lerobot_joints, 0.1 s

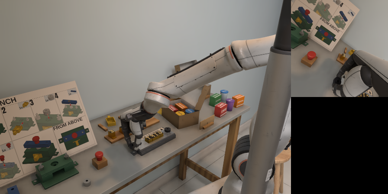R joints -36 -13 137 -45 31 49, 445 234 60, -1 1 -100, 99 15 0, 11, tips 22 43 176, 22 86 178, 10 64 89, -14 60 80, -31 59 73. Torso joints 377. Base. Camera -329 593 649, 80 -44 -41, -48 -88 0
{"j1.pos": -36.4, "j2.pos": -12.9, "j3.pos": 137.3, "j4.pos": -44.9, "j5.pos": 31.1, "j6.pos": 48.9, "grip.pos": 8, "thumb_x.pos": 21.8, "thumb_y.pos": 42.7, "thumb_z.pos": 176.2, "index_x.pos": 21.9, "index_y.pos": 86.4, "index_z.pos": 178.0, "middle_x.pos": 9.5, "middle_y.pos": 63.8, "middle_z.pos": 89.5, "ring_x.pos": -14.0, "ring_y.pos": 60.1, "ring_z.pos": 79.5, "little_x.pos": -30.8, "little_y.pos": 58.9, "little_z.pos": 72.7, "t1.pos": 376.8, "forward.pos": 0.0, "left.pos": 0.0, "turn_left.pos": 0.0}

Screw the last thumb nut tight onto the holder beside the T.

{"j1.pos": -30.7, "j2.pos": -14.4, "j3.pos": 138.8, "j4.pos": -31.0, "j5.pos": 24.2, "j6.pos": 29.5, "grip.pos": 0, "thumb_x.pos": 22.6, "thumb_y.pos": 57.8, "thumb_z.pos": 172.5, "index_x.pos": 24.0, "index_y.pos": 72.0, "index_z.pos": 173.7, "middle_x.pos": 9.5, "middle_y.pos": 63.9, "middle_z.pos": 89.5, "ring_x.pos": -14.2, "ring_y.pos": 60.5, "ring_z.pos": 79.1, "little_x.pos": -30.0, "little_y.pos": 58.4, "little_z.pos": 73.3, "t1.pos": 376.8, "forward.pos": 0.1, "left.pos": 0.1, "turn_left.pos": 0.0}
